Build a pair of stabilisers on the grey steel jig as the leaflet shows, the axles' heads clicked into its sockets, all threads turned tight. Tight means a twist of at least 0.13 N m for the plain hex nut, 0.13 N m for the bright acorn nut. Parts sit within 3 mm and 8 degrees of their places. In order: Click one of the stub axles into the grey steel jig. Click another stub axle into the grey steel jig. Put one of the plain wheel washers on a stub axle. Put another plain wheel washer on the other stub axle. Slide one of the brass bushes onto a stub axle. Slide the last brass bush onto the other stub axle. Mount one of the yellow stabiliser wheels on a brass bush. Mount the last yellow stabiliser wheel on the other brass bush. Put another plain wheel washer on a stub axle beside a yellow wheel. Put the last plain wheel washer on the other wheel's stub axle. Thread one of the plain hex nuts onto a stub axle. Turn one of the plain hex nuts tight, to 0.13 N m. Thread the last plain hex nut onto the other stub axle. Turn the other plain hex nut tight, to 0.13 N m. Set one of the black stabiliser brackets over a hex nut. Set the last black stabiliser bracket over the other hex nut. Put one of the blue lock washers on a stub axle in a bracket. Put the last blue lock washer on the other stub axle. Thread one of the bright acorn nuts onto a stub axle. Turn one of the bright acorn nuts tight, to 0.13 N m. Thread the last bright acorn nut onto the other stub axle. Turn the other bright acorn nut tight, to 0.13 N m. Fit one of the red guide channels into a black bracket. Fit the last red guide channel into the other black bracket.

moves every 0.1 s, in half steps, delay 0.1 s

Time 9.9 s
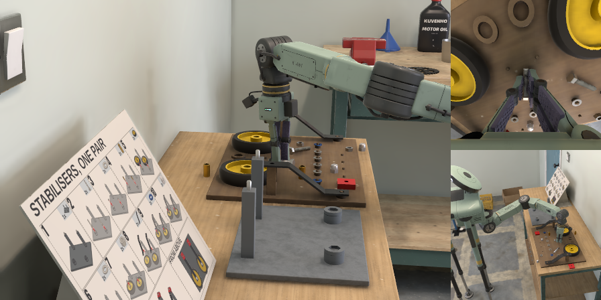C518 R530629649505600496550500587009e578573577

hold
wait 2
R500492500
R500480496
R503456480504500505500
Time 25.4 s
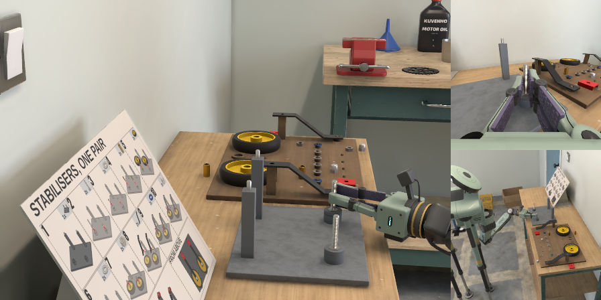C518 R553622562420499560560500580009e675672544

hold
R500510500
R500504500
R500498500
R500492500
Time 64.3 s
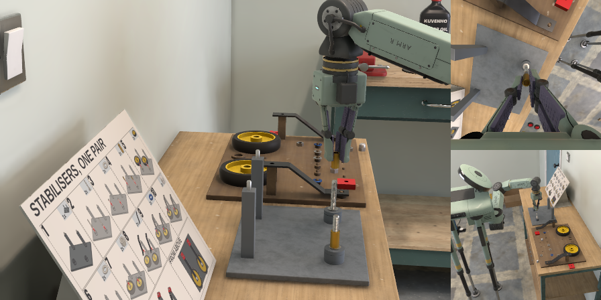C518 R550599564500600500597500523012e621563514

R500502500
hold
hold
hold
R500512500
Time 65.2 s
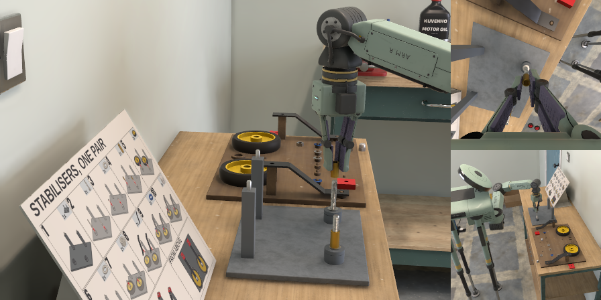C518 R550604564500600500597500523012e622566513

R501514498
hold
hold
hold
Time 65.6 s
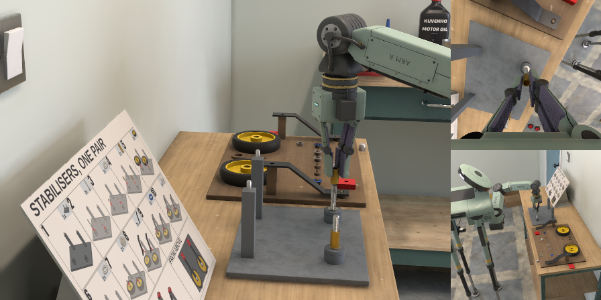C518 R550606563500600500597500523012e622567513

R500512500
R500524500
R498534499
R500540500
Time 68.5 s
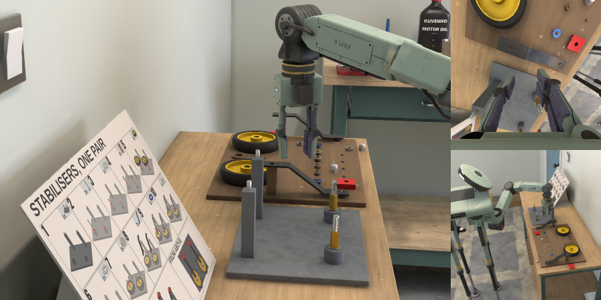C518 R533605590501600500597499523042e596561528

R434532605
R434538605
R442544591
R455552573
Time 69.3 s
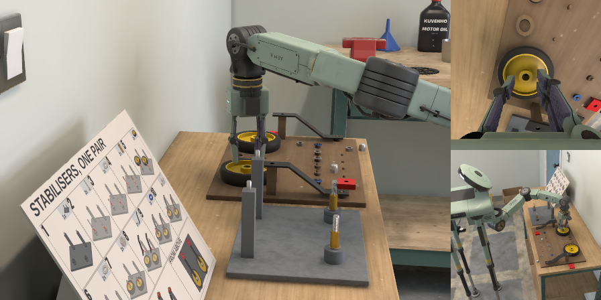C518 R511620623501600500597499523042e569567555

hold
hold
hold
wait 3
R500506500
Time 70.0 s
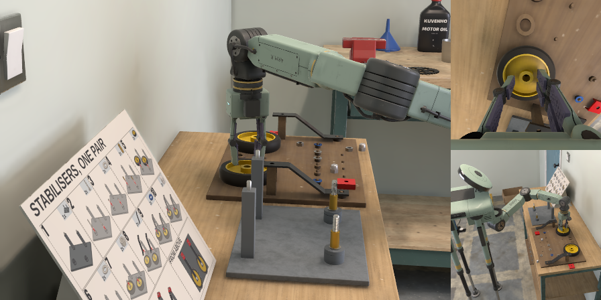C518 R511621623500600500597500523042e569568554

R500514500
R500516500
R500514500
R500510500
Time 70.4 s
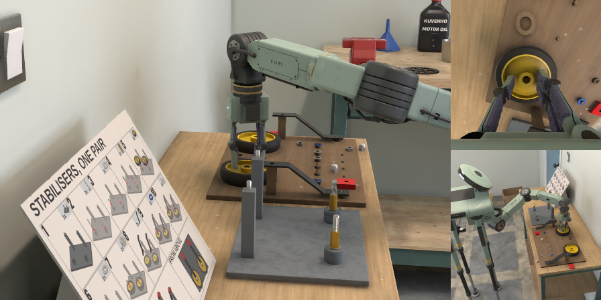C518 R511623623500600500597500523042e569569554

R500508500500500500460
R500506500500500500460
R500502500500500500460
R500500500
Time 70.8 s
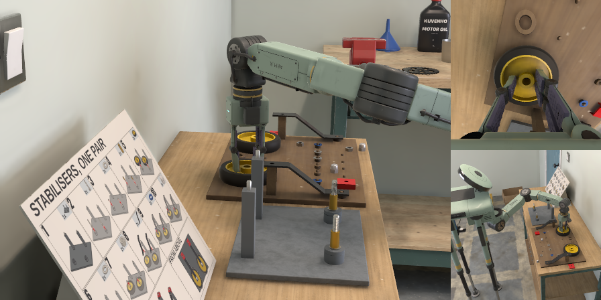C518 R511625623500600500597500523032e569569554

hold
hold
hold
hold
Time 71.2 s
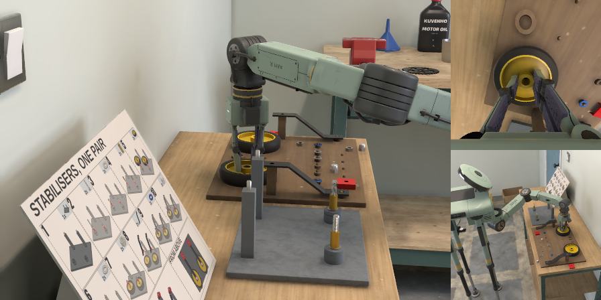C518 R511625623500600500597500523027e569569554

hold
R500496500
R500488500
R500476500
R500462500
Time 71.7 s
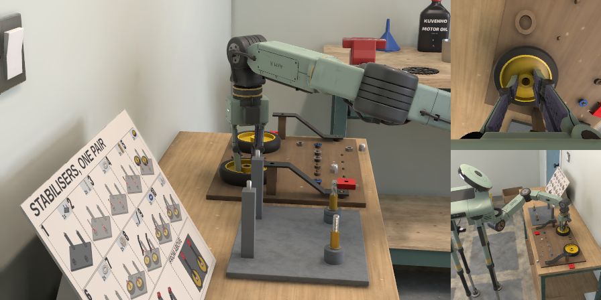C518 R511624623500600500597500523027e569569554

R502432492
R507404481
R513394459
R519402434
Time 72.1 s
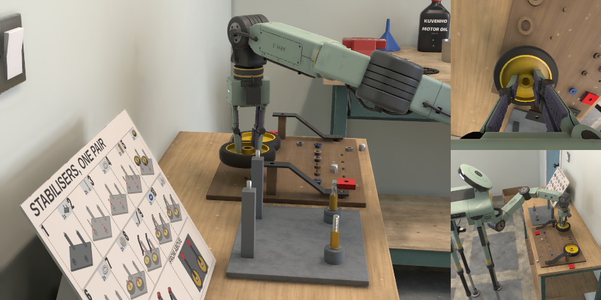C518 R511611621500600500597500523027e571563555

R525422412500500500500
R530438401
R532456393
R535468388
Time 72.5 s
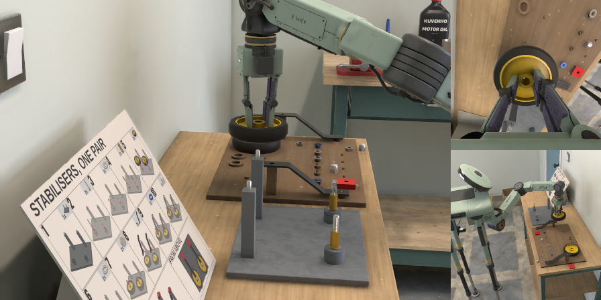C518 R517593604499600501597501523027e581556545

R536482384
R535490385
R534498383
R535502381
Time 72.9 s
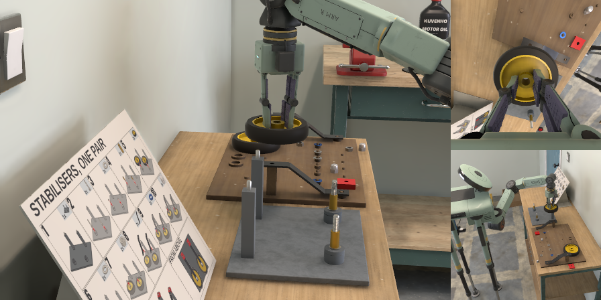C518 R525588581499600501597500523027e596556531

R536508384
R536514384e569516453
R536520384
R536522384
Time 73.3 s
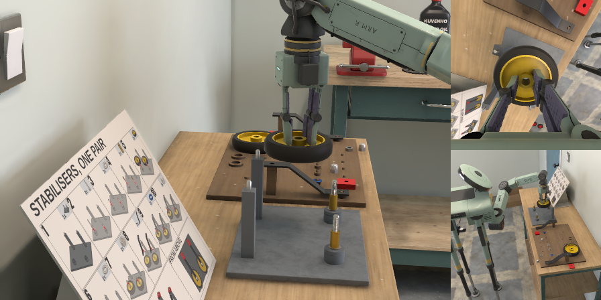C518 R533590556500600501597500523027e610560520

R535528385
R533532389e565516474
R530540406e562502484
R524546426e549510485
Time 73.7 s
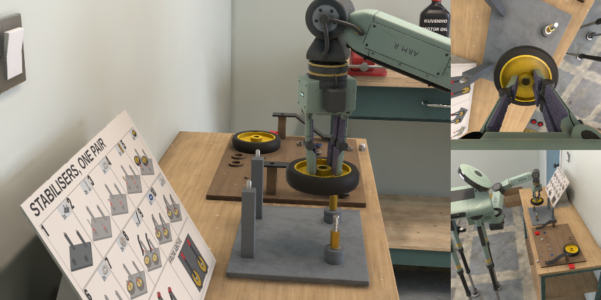C518 R542596532500600501597500523027e625566513

R513556456
R505558484
R500540500
R499518502
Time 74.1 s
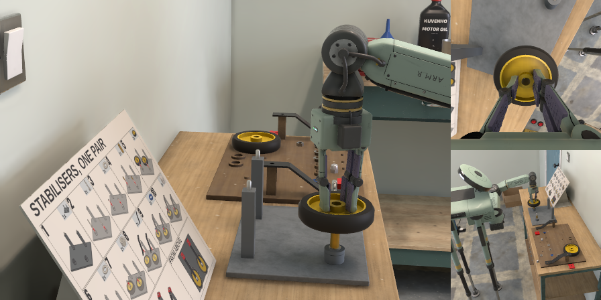C518 R545607521500600500597500523027e632570510

R500506500
hold
hold
hold
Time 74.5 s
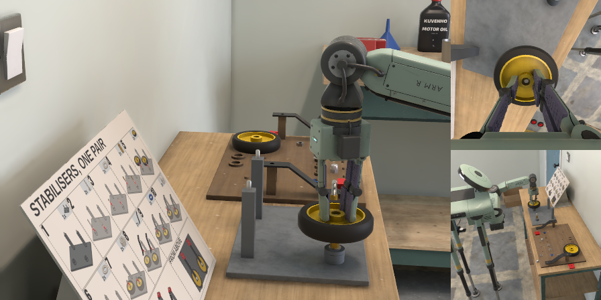C518 R545610521500600500597500523027e632571509

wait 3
R500500504489500498500
R500502507482500496500
R500504504
R500506500496500500500
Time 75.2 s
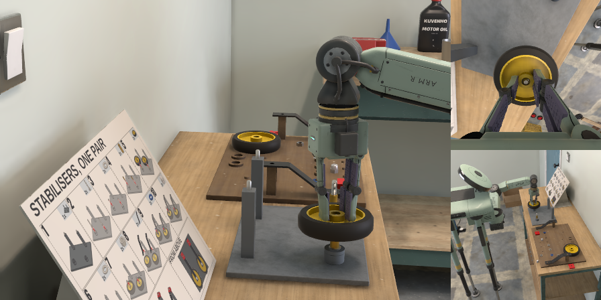C518 R545611522502600492597500523027e631569510

R501506494
R502502492
R501500494506500501500
R501502494512500503500
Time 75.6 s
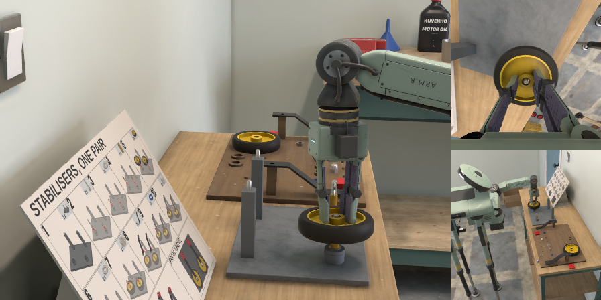C518 R545612521502600492597500523027e631569510

R502502497512500503500
R500502500508500502500
hold
hold
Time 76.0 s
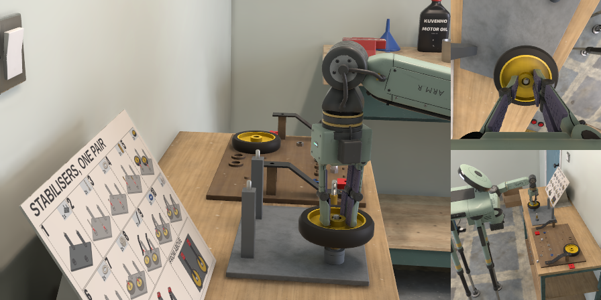C518 R545612521500600500597500523027e633572509

hold
R501510503
R501520503
R500524500
R499520497
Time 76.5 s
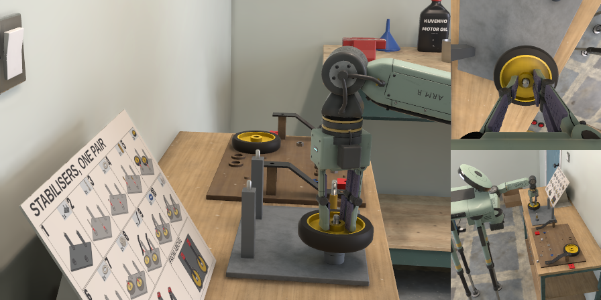C518 R545615521499600500597501523027e633573509

R501516498
R500510500
hold
hold
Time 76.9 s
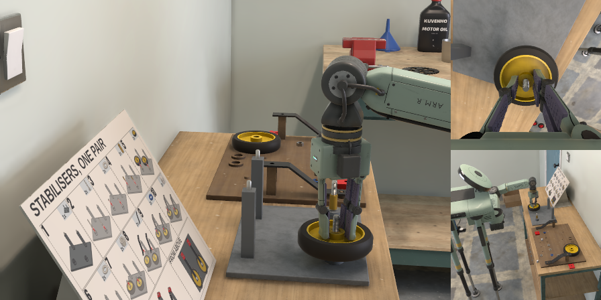C518 R545618521500600500597500523027e633575508

hold
R500500500500500500512
hold
hold
hold
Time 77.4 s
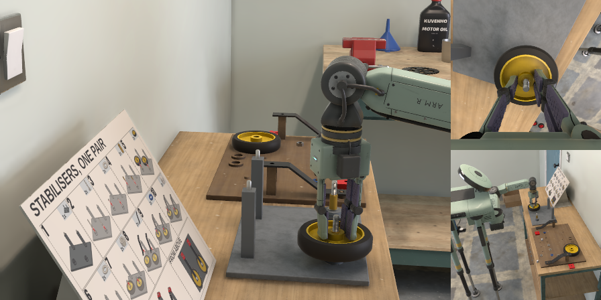C518 R545618521500600500597501523035e633575508

hold
hold
R500492500
R500476500
R498462522500500500503
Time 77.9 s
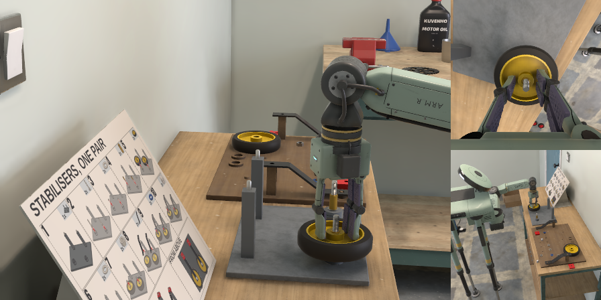C518 R545618521500600500597500523039e633575508

R492456559
R487462590
R484474610
R484486619
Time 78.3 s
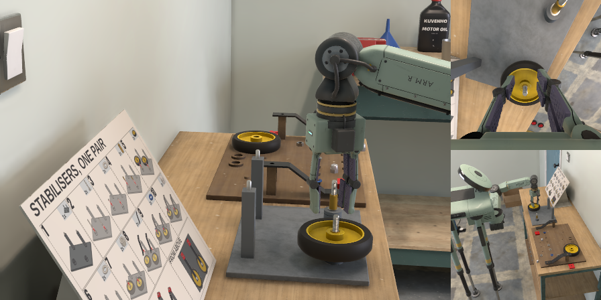C518 R543609532499600500597501523042e629569510

R482492625
R483496621
R483498621
R483500621
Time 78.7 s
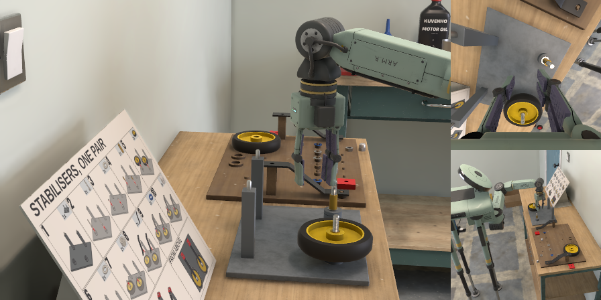C518 R539607558500600499597501523042e617564516

R483502623
R483504621
R483504621e417508552
R482504622e413514557
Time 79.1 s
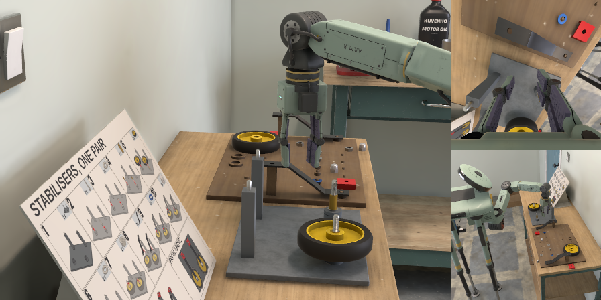C518 R535607584500600499597500523042e602560525

R483506621e422502567
R483508621e433490576
R483508623
R482508622e434504586
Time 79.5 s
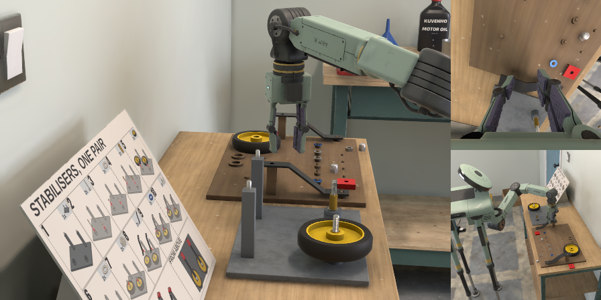C518 R530609610500600499597500523042e584561539

R482510622e429526590
R481512624e434528596
R481514620e450514601
R483514623
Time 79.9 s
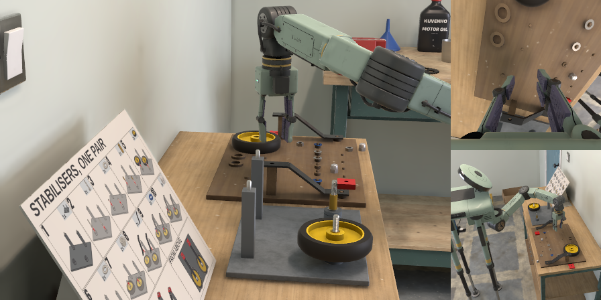C518 R526611635500600499597500523042e569564558

R483516621502500501500
R481518620
R481520620
R484524607
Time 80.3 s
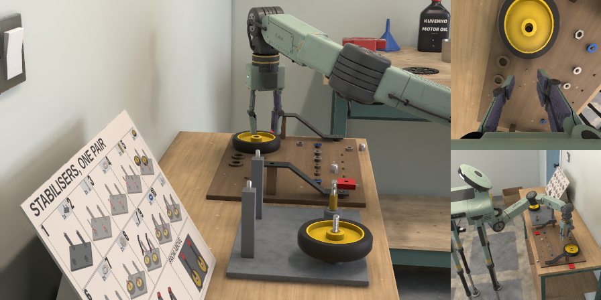C518 R521614662501600500597499523042e561566582

R486530592
R489530561
R493518526
R495508504
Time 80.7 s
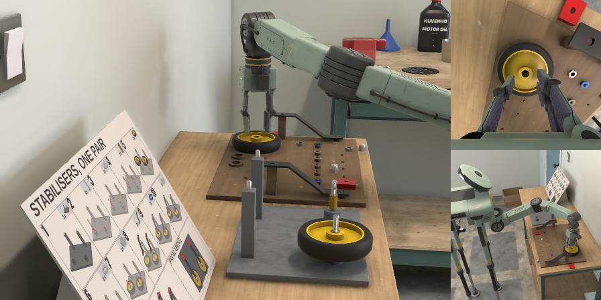C518 R518620681501600499597500523042e559570601

R498504496
hold
hold
hold
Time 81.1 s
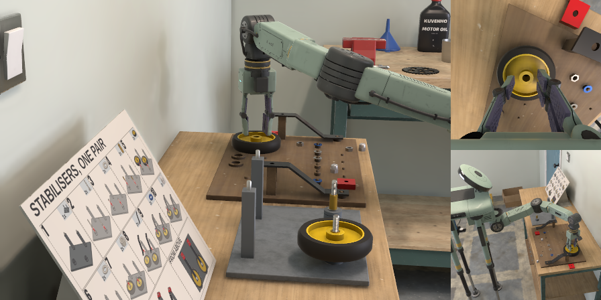C518 R518621681500600500597500523042e559571601

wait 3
R500506500
R502514501
R500516500
R500512500
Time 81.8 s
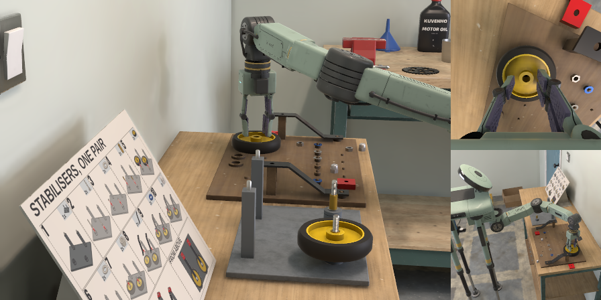C518 R518622681500600500597500523042e558571601

R500510500
R500508500500500500460
R499504502500500500460
R499502502500500500460
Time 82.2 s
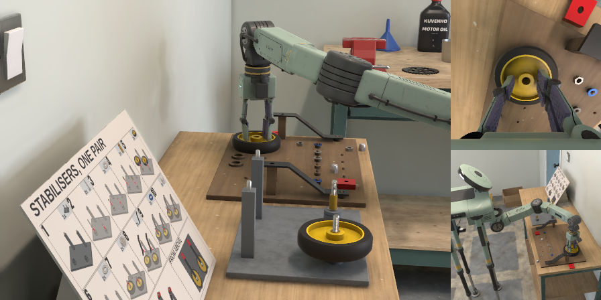C518 R518625681500600500597500523042e558572601

R500500500500500500461
hold
R500500500
hold
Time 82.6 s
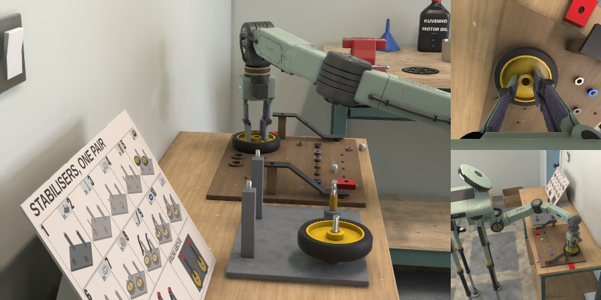C518 R518625681500600500597500523028e558572601

hold
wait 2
R500498500
R500492500
R502480497
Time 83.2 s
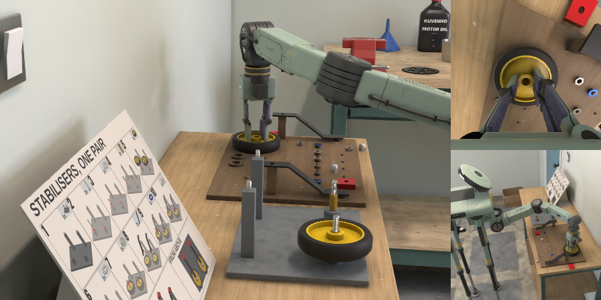C518 R518625681500600500597500523027e558572601

R506462475
R513450447
R519448415
R524452395
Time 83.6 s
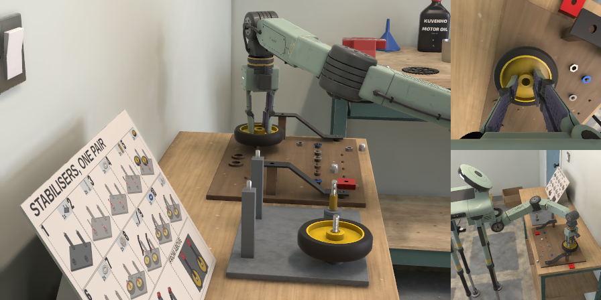C518 R520617674499600500597501523027e559569596

R529460384
R529466379
R530472378
R528474377
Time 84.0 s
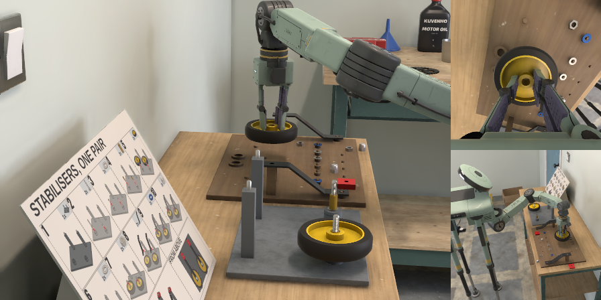C518 R527609650499600500597501523027e564563572

R530476378
R530478378
R530480378
R529482375
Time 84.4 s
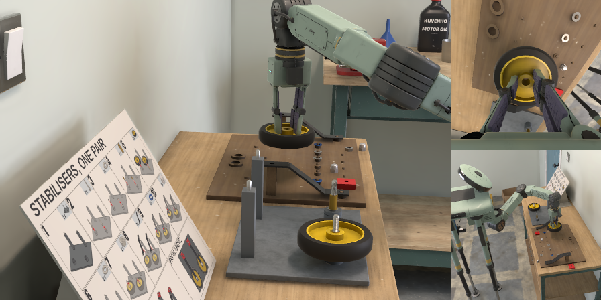C518 R534604625499600500597501523027e575561550

R530484378
R529486375
R528488377
R528490377
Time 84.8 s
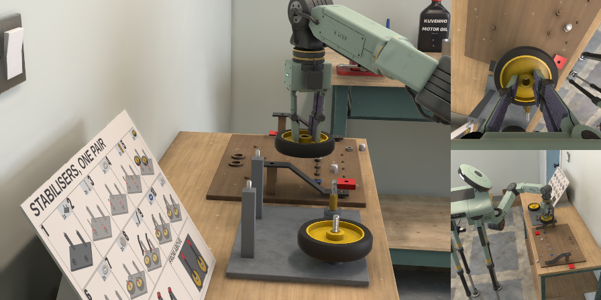C518 R541601599499600501597501523027e591563531

R529494375e589514435
R529498379e595498448
R528508388e588506455
R523520409e576504467
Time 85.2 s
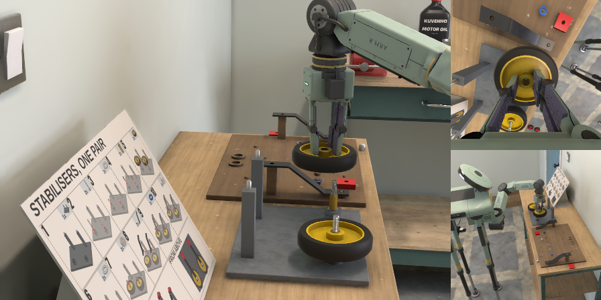C518 R548600573500600500597500523027e610566517

R513542445e556498481
R504552482e527502491
R500542500
R497520501
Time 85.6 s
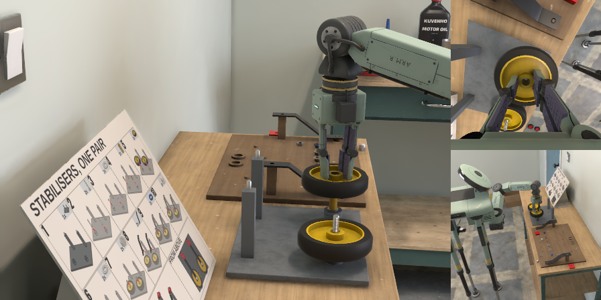C518 R550609564500600500597500523027e622567513

R500504500
R500500500
hold
hold
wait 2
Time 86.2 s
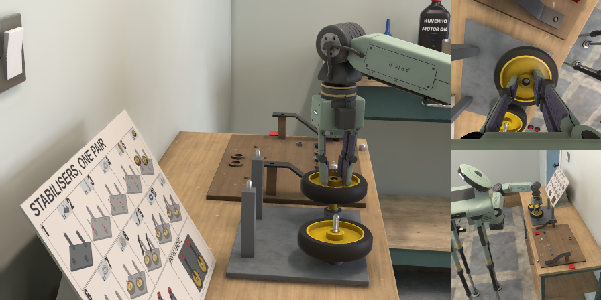C518 R550610563500600500597500523027e622568512

hold
R500500504489500498500
R500502507482500496500
R501504505486500496500
R502506501496500500500
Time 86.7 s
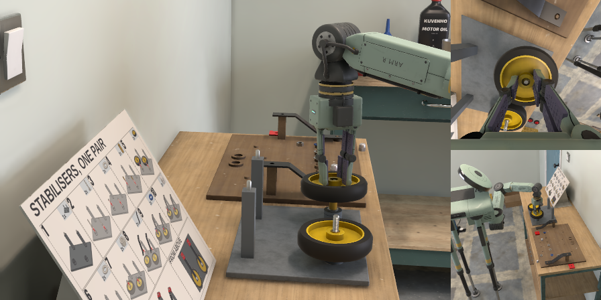C518 R550611565502600492597500523027e620565514

R501504494
R501502491502500501500
R501502494506500501500
R501502494511500502500
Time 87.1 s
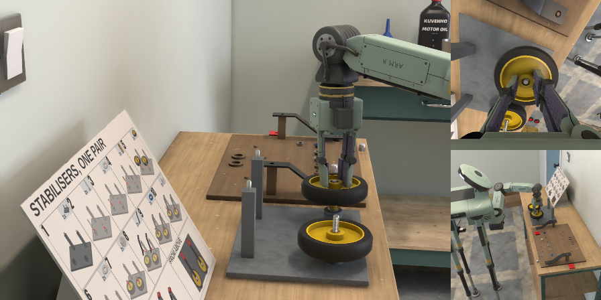C518 R550612564502600493597500523027e620565514

R499502497511500502500
R500502500509500501500
hold
hold
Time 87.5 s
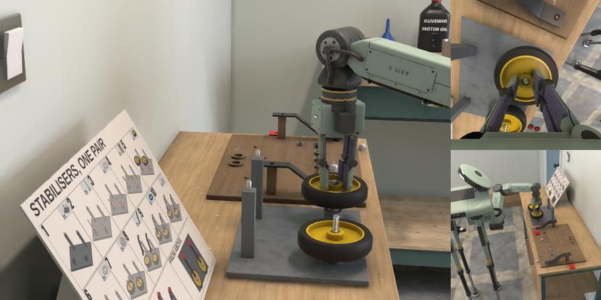C518 R550612563500600500597500523027e622569512

hold
R499510502
R500520500
R500524500
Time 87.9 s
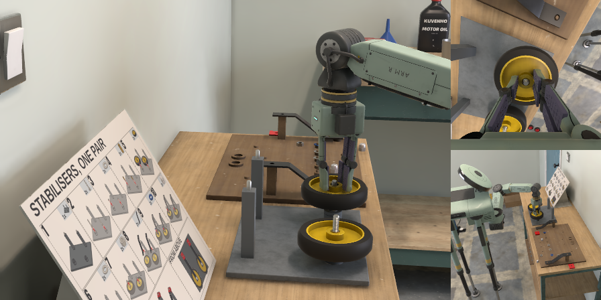C518 R550614564500600500597500523027e622569512

R500522500
R500514500
R500508500
R500504500
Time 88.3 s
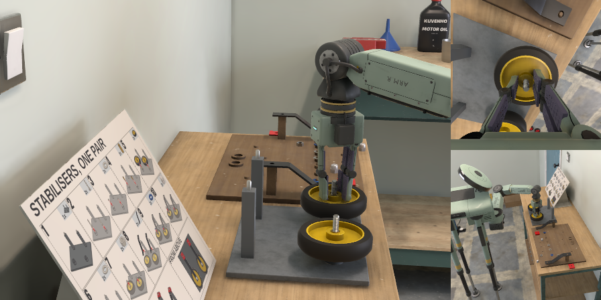C518 R550618563500600500597500523027e622572511

hold
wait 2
R500500500500500500512
hold
hold
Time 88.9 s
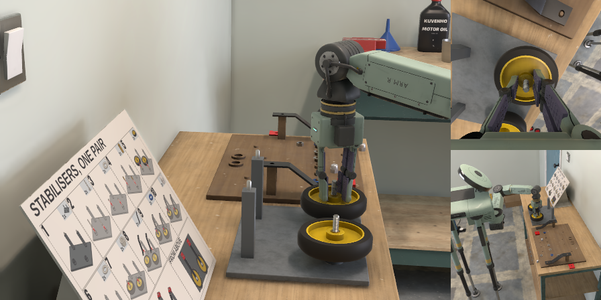C518 R550618563500600500597500523028e622572511

hold
R500498500
R500484500
R500468500
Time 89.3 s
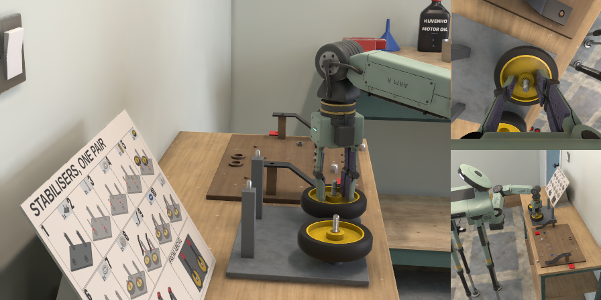C518 R550618563500600500597500523039e622572511

R500454500
R502450508500500500489
R504456547
R506470590
